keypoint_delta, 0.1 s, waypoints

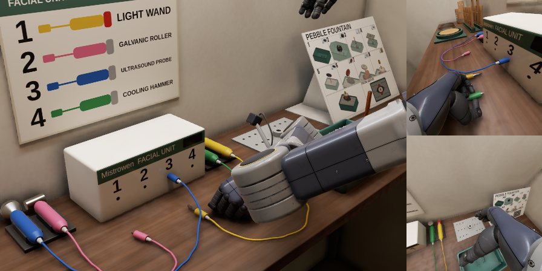R 246 186 1078, -40 91 -11, -1 12 99, 96, tips 15 -12 123, 21 106 124, 4 106 125, -13 107 122, -28 104 102. L 42 575 866, -33 87 36, 73 0 68, 6, tips 18 -31 106, 18 -59 108, 6 -44 74, -10 -40 66, -21 -39 60. Base. Camera 572, 0 42 91, 100 0 0

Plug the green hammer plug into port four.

R499500500 L500501500497500497503500504t500497500i500504500m500500499r500500500l500500500 B501500500
